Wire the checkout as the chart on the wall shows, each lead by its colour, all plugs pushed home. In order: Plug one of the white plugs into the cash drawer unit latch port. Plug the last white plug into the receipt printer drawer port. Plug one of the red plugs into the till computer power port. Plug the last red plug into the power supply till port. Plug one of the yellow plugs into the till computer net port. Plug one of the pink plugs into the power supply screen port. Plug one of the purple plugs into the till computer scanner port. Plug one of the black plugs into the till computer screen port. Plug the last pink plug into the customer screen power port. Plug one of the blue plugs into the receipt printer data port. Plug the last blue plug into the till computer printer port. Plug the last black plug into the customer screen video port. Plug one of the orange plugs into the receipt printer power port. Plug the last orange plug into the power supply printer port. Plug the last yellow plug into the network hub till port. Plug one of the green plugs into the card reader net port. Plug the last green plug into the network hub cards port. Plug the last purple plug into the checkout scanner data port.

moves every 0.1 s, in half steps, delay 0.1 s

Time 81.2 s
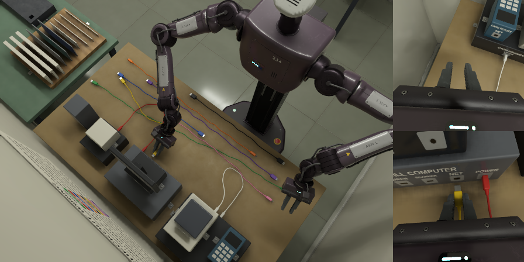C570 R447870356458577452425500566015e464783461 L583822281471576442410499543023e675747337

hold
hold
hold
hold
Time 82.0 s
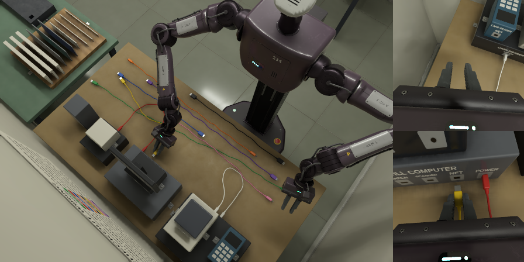C570 R447869356458577451424500565015e464783462 L583822281471576442410499543023e675747337

hold
R497498500
R496496495
R495496494
R492496494
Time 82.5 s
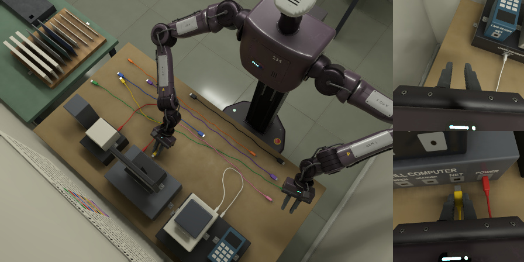C570 R447869356458577451424500565015e464783461 L583822281471576442410499543023e675747337

R492498494
R493498495
R493498495
R493498495
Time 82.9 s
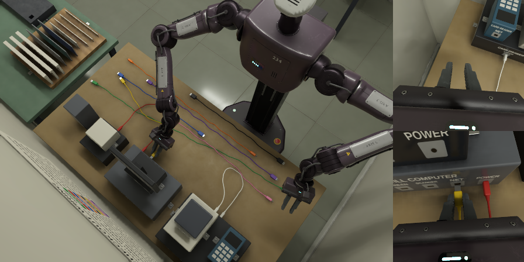C570 R445869354458577451424500565015e465784460 L583822281471576442410499543023e675747337

R495498494
R495498494
R493496492
R491496492
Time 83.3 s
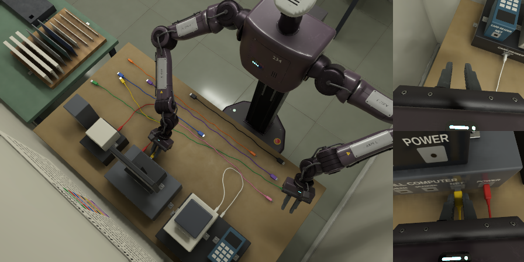C570 R444869353458577452424500565015e465784458 L583822281471576442410499543023e675747337

R488496489
R488496489
R487496488
R484496485
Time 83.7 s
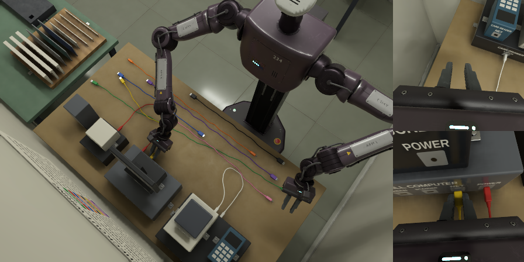C570 R443869352459577452424500565015e465784457 L584822281471576442410499544023e675747337

R483496483497502503500
R484496485
R498498501498500501500
hold
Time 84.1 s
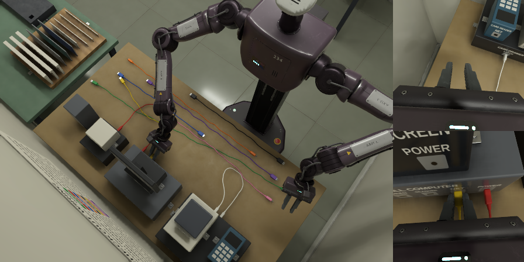C570 R442869351458578453424499565015e465784455 L584822281471576442410499544023e675747337

hold
hold
hold
hold
